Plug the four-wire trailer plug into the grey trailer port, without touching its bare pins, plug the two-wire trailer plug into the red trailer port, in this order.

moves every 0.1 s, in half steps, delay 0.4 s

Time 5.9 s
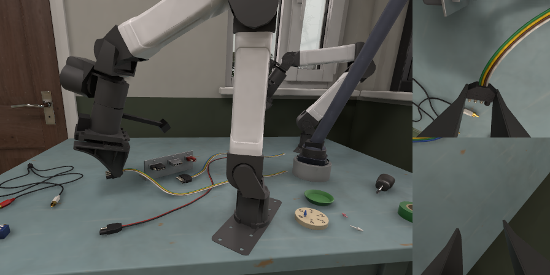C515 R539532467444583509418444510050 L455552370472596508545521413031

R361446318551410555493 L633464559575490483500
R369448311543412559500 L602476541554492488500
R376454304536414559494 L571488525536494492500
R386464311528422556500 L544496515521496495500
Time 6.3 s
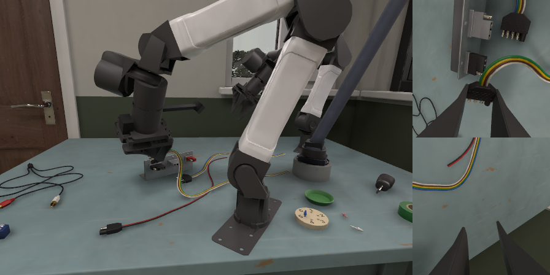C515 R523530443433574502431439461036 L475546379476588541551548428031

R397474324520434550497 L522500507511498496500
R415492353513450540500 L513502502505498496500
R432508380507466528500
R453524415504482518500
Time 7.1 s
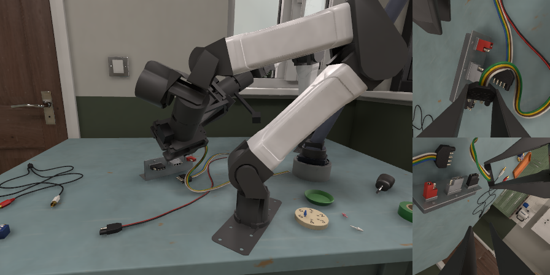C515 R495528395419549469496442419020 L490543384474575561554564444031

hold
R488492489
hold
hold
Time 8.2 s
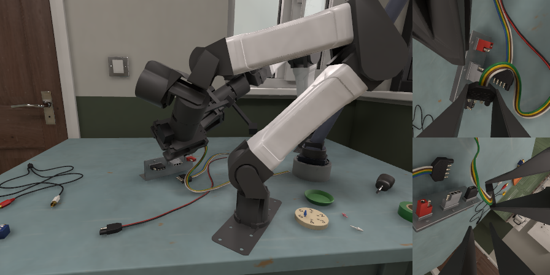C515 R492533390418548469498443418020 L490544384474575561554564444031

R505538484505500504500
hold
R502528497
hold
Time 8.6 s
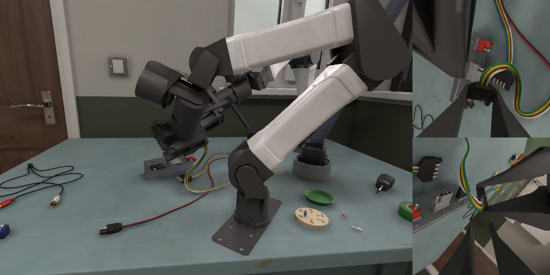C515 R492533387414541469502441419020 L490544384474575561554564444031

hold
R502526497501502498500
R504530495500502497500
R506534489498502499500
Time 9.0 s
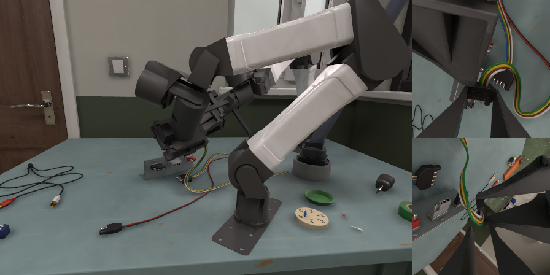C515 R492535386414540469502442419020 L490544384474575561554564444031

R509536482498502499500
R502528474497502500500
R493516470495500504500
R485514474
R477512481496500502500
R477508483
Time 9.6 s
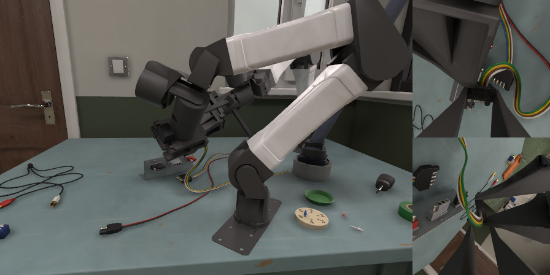C515 R492536385413539469502441419020 L490544384474575561554564444031

R479500485
hold
R487498488496498502500
hold
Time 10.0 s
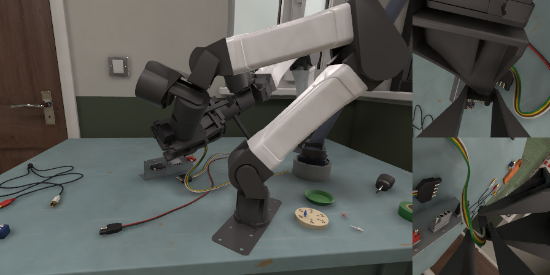C515 R492539382414539469502441419020 L490544384474575561554564444031

hold
R490500490496498502480
hold
hold
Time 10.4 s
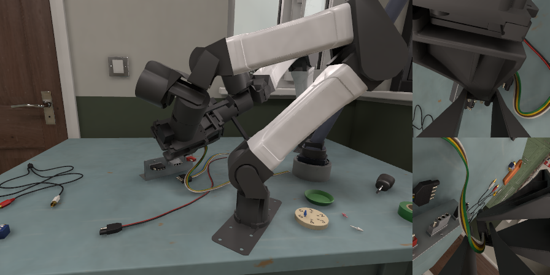C515 R491539382413539468503441420020 L490544384474575561554564444031

hold
hold
hold
L509502502504500495515
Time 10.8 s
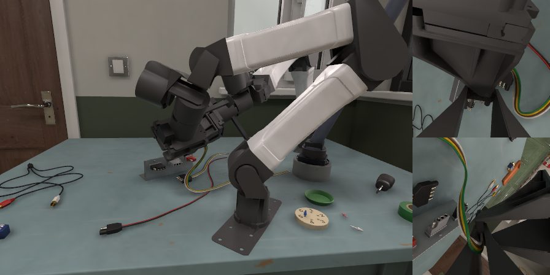C515 R491539381414539468503440420008 L490544384474575561554563444031

hold
hold
hold
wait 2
L510498500502504494500
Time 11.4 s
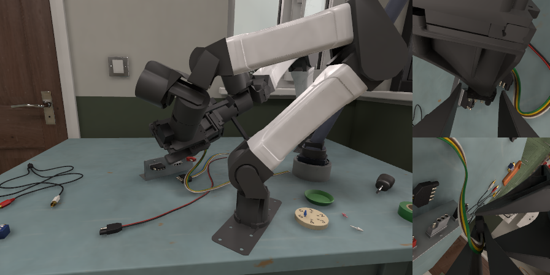C515 R491539381414539468503441420008 L490544384474575561554564445046

R490498493498500503500 L511494498502508494500
R490500493500498503500 L519488491502512494500
R494498495505494504500 L519478484502514497500
R497490500514488505500 L513466475504510498500
R504482508524480508500 L508458469502506497500
R509486519543468512500 L499462467497498490500
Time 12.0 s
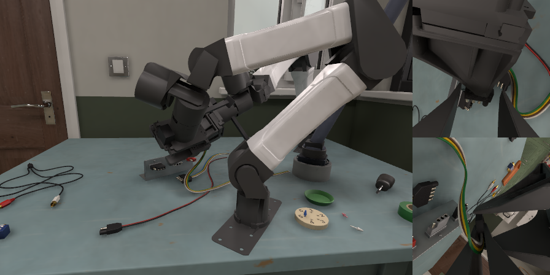C515 R491539381414539468503440420008 L491544383477576561555562444046

R515490531560458517500 L492468474491492486500
R518494543575446520500 L490476493488488479500
R521494553584436525500 L489484512483484475500
R521490555589430528500 L494490528480484470500
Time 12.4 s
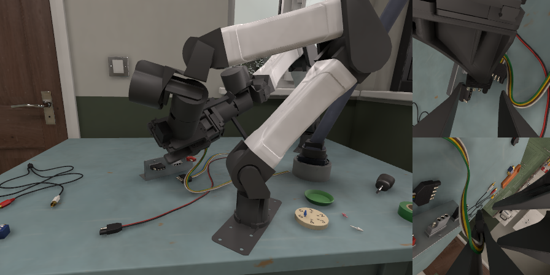C515 R491540382415540466507445417008 L491541379478577560556561444046

R521488555589428531500 L499492539481486469500
R521488555587426534500 L501492543479488467500
R522488554584426535500 L503494542481490469500
R521488553580424537500 L507494545481494469500
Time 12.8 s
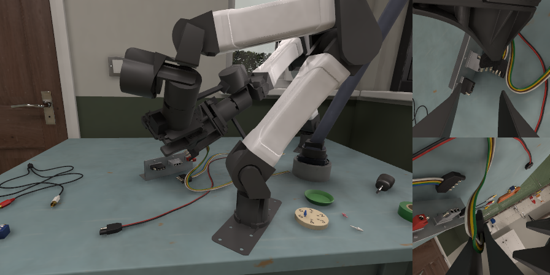C515 R493542387420546461533479408008 L490537379484581556562552442046

R519484551577424540500 L508494546481494469500
R519482549575422543500 L508494546479496467500
R518482546574422545500 L508492546481496469500
R519482541570420547500 L509492544480496470500
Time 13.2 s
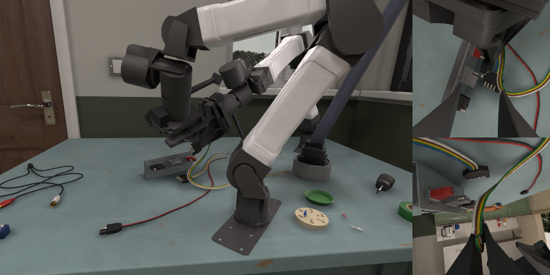C515 R495541393425550456557514419008 L492536386496586551568540438046

R519482539569420548500 L512492544481498469500
R520482540565418550500 L515488546482498467500
R520482537562418551500 L516486549483500465500
R523482537559418551500 L516484552485500466500
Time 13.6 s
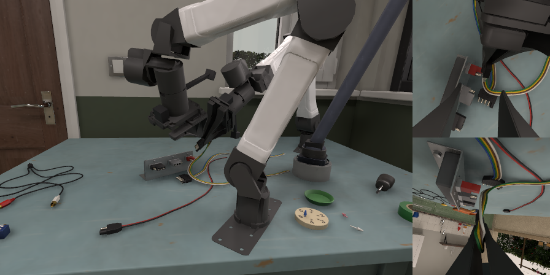C515 R497540399432553449573548451008 L494535393510589544571525434046

R523484537553422549500 L516484552485500466500
R525486536547430545500 L515486554487500468500
R525492536539440539500 L512488551490500470500
R522494534529456529500 L509492549491500476500
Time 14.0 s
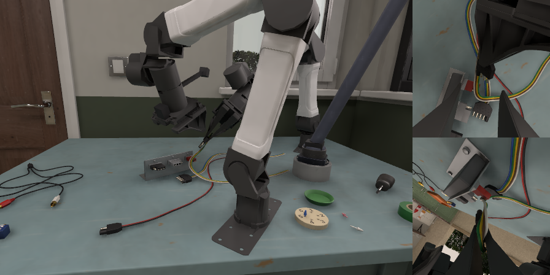C515 R499540405439556443571571494008 L496534400525590537572509431046

R516496529519472519500 L507500545494500481500
R512496521510484510500 L507508535
R508494516504494505500 L508518526499500492500
L507516518
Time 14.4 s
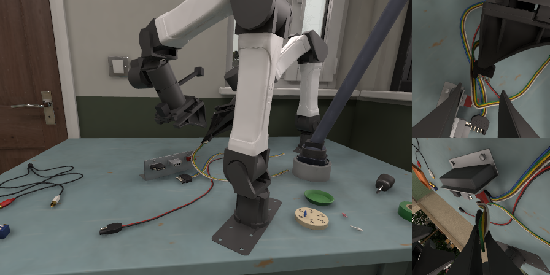C515 R501539412446558439553580528008 L497534408537588530570495429046

L506512512502500497500
hold
R505492506 L506508505
hold
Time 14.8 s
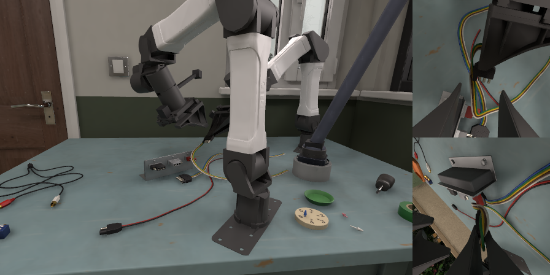C515 R502540415448558438547581536008 L498535412542587527569489428046

hold
R502494501501500498500 L512496497497504488500
R498494499502500497500 L514488491494508481500
R494496495503502492500 L512484491492512477500
R488494493503502492500 L504482498494512478500
R481484489 L498486506498508486500
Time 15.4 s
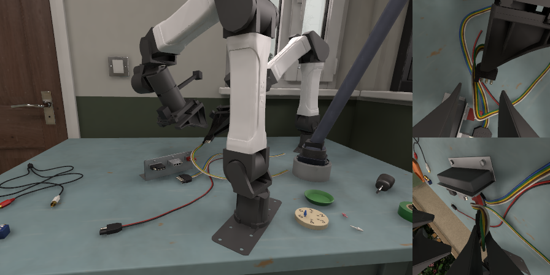C515 R502540415448559438547580536008 L498536412541587527569490428046

R480484487 L497492508500504493500
R482484487 L497494508
R481478486 L496496505502500497500
R481478486501502498500 L495496506
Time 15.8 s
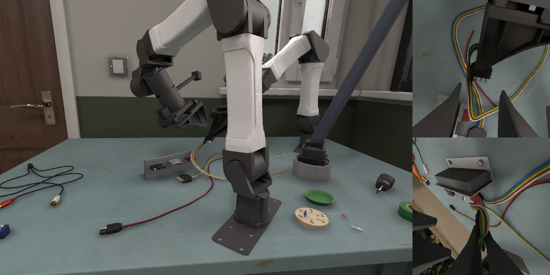C515 R502540414449560439548579537008 L498535411548585522565482426046

R484482485500502500500
R490492490
hold
hold
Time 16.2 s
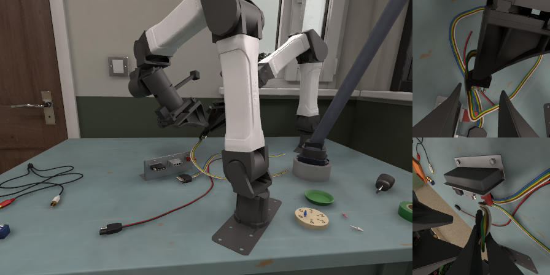C515 R499535412449560439549579537008 L498535412550584521564481425046

hold
hold
R495504496
R495506496502502497500
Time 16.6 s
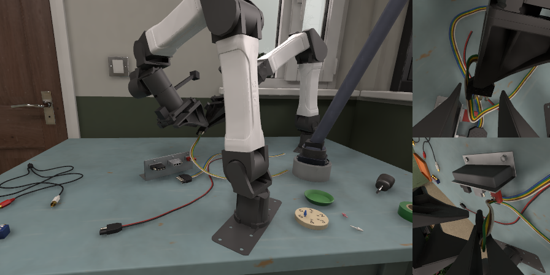C515 R498533411448559438548580536008 L498535412550584521564480425046

R494504495504502495500
R490502493
R488494489
R486490485
R488490486500500500500
R490492487
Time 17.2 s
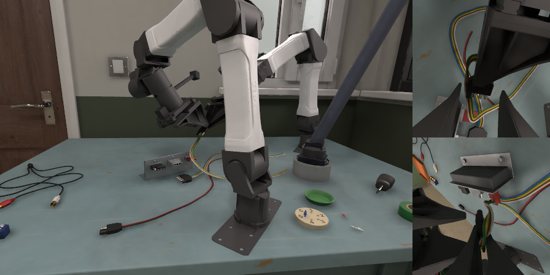C515 R498534412448560439549579537008 L498535412550584521564480425046

hold
hold
R492496491
R492492491500502500500
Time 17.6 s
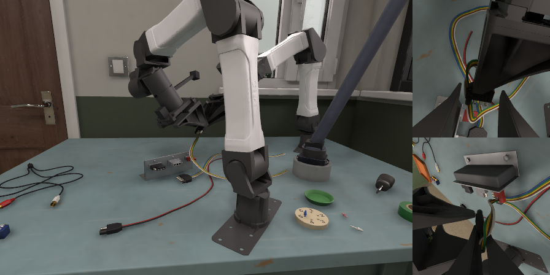C515 R496531410448560439549579537008 L498535412550584521564480425046

R490490490
hold
hold
hold
hold
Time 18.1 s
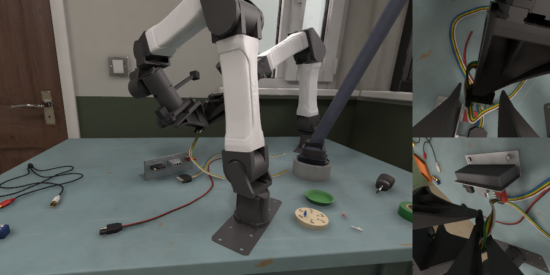C515 R496531410448560439549579537008 L498535412550584521564480425046

L498496506502500497460
L498496506502500497460
L498496506502500497467
hold
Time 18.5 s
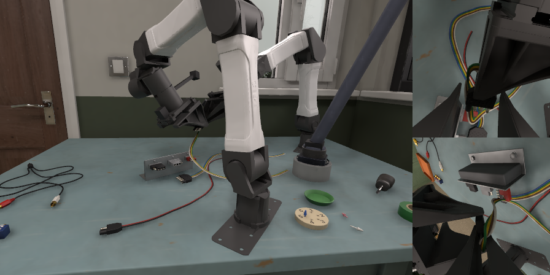C515 R495530410448559439548580536008 L498535412550584521564480425046

hold
hold
R496502495498500499510
R496502495498500499508
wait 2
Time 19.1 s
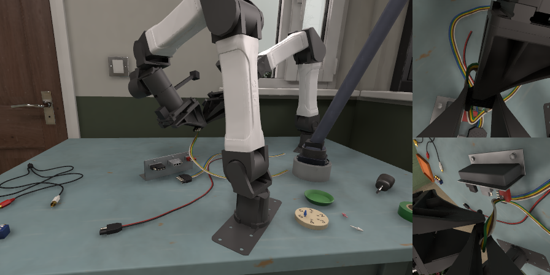C515 R495530410447560439548580536008 L498535412550584520563480425031

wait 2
R504496498
R513492502500500497500
R523494509501500496500
R532496517503502492506
R547490527506504492500
R561486538507504490506 L496496505503500500500
R575486553516506489500 L494498498504506505500
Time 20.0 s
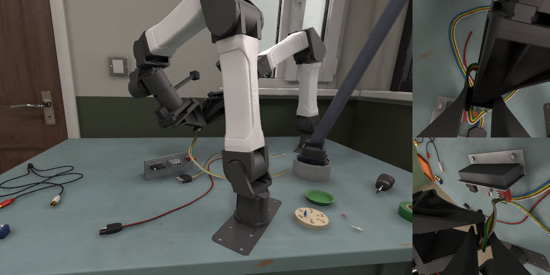C515 R495530410447559439548580536016 L498535412550584520563480425031

R584490567522508487500 L493502490506514512500
R589506581529514484500 L492508477512530521500
R591528592535516479500 L491516461516546529500
R585546590537518477500 L484520444522566541500
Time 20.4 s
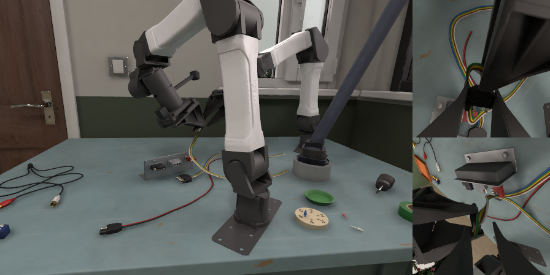C515 R501527413448562441551578537028 L498535412550584520563480425031

R571554582534518478503 L479522427526584549500
R552546561525514483500 L474522418527596555500
R536532539 L470522416526604556500
L469522417523610557500
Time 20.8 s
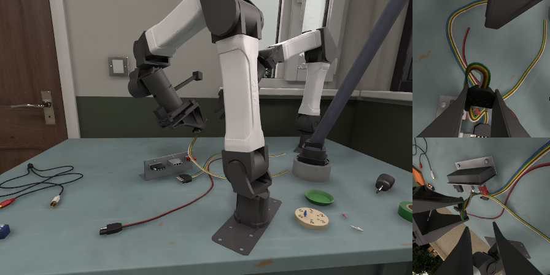C515 R511526423448570451557571541028 L498536409546587518553489416031

R514504511502502497500 L468522419518612556500
R511500506 L465520419514612555500
L464518418508610556500
L462518417504610555500
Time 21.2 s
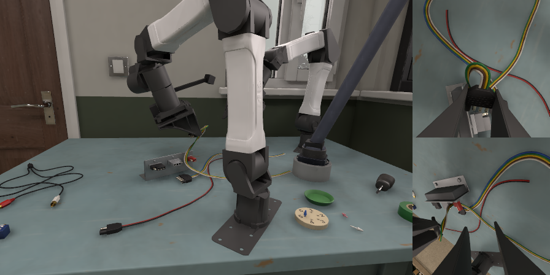C515 R516532430451578461564563545031 L495539399531594513514509401031

L464516421499608552500
L468514426496602549500
L473510433493592542500
L483508445494572535500
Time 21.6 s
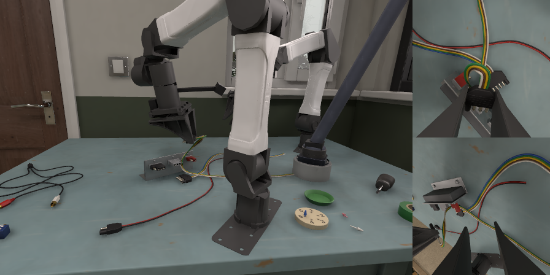C515 R517532430451578461564562545031 L492541389513599508465512407031

L491506458494552525500
L497506473
L502506484498516509500
L502506491
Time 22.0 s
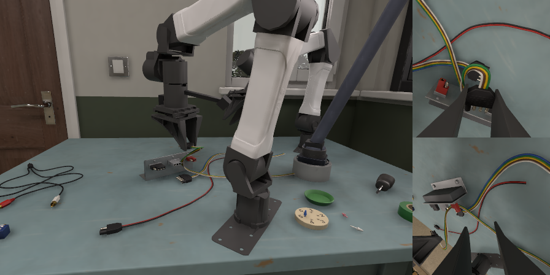C515 R517532430451578461564562545031 L490543379496600506429501430031

hold
L500502497
hold
hold
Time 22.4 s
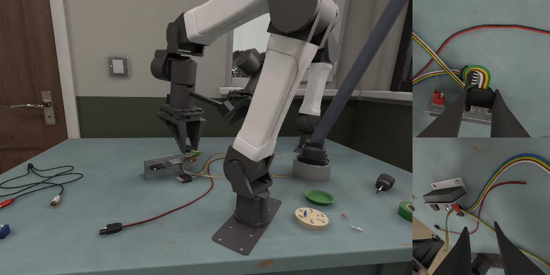C515 R517532430451578461564562545031 L490543376492600505421497438031

L495508504500500503500
L492516511502498504500
L489534519504498505500
L489552524505496506500
L495570526
L501578526502498504500
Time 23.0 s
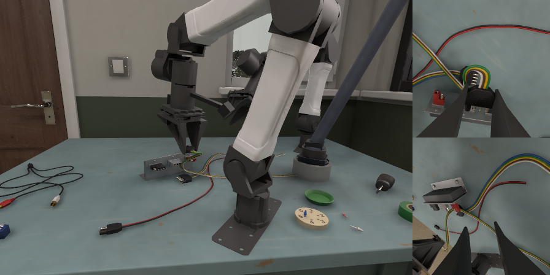C515 R517532430451578461564562545031 L490543376491599506421496438031

L503572522499500502500
L503560520497500500500
L492538524499500502500
L481516529
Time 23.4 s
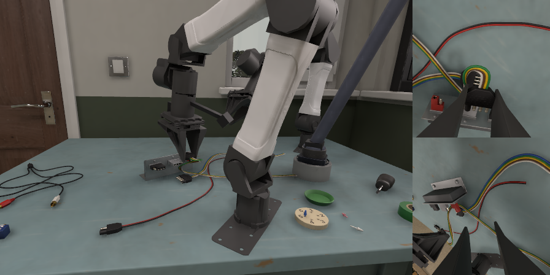C515 R517532430451578461564562545031 L490550378490599507421497438031

L480506527
L479500525
L481494523
L483494520
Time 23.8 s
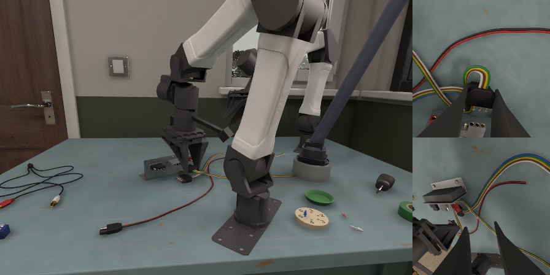C515 R517532430451578461564562545031 L491558381492600505421497439031

hold
hold
hold
hold
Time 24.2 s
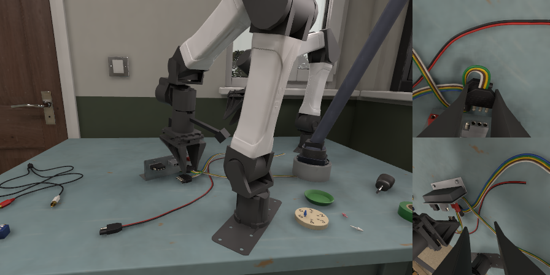C515 R517532430451578461564562545031 L490558383492600505421497439031

L486496509502500504500
L482496511502502504500
L479496519503502502500
L475496524504502501500
L474494528
L475494527
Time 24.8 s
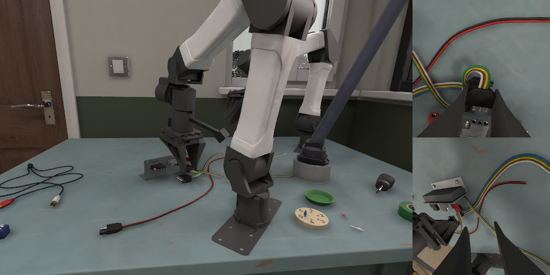C515 R517532430451578461564562545031 L490558383492600505421497439031

L479494525
hold
hold
hold
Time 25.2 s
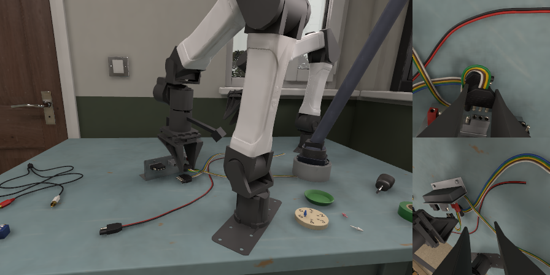C515 R517532430451578461564562545031 L488558385492600505421497439031

hold
L486498515506502502500
L483498517508502503500
hold
L484498515
L488498513
hold
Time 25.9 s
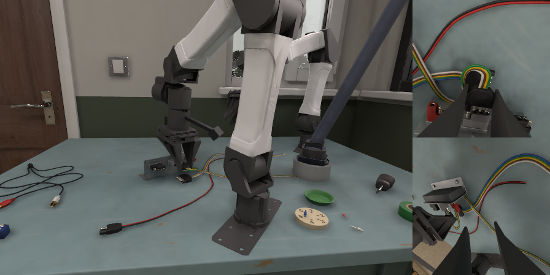C515 R517532430451578461564562545031 L487558386492600505421497439031

hold
L477494531513500510500
L460488550523500519500
L430476588539502531500
L396458630557502547500
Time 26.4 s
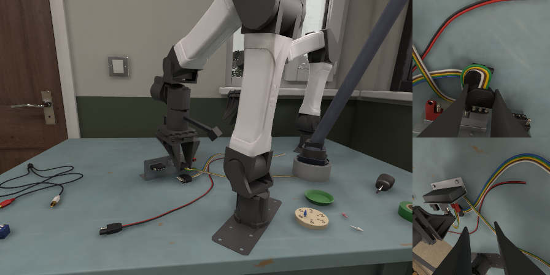C515 R517532430451578461564562545031 L486558386491599507420497440031

L363432668576502562500
L335408699590504574500
L330400710593516579500
L329396714594528582500
L329394717591538585500
L331392718593536583500
L329392714596504579500
L326394707601472572500
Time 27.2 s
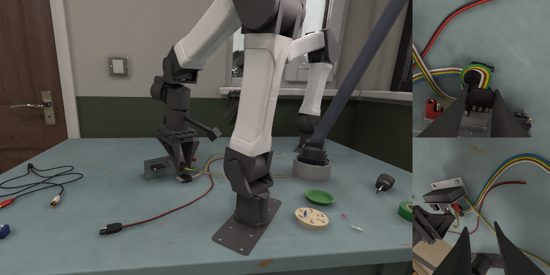C515 R517532430451578461564562545031 L485558387490599508420497440031

L325392706603456569500
L322392707606454569500
L328394706596492576500
L332394709589532581500
